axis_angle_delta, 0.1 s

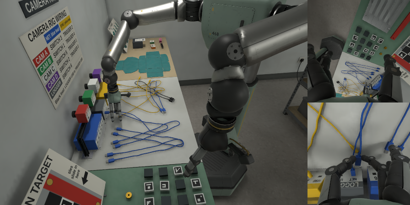R 558 -396 66, 0 0 -100, 63 77 0, 11, tips 0 -15 144, 23 79 145, 0 13 146, -23 81 144. L 645 280 335, 1 0 -100, 94 -33 1, 126, tips 0 76 145, 23 -102 129, 0 -74 147, -23 -102 129. Base. Camera 948 408 791, -51 -60 -62, -73 68 -5

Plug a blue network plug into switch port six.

right position: 3.5 1.8 -0.3; rotation: 0.00 -0.04 1.00 7.2; gripper: 0.0; thumb: 0.0 1.3 -0.6; index: 0.0 0.0 0.0; middle: 0.0 -2.0 -1.0; ring: 0.0 -0.3 0.1
left position: 0.0 0.0 0.0; thumb: 0.0 0.0 0.0; index: 0.0 0.0 0.1; ring: 0.0 0.0 0.1
base: 0.0 0.0 0.0
